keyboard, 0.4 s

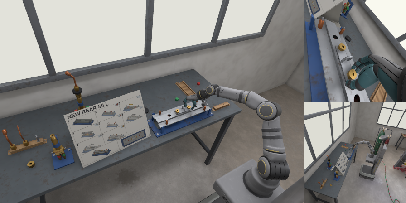R 301 867 916, 0 100 0, -86 0 52, 32, tips 13 17 105, 20 62 105, 5 61 105. Base. Camera 960, 4 67 74, 100 -7 0

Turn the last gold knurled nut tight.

> d1 x7 thumb 0 6 0 index 0 -4 0 middle 0 -5 0
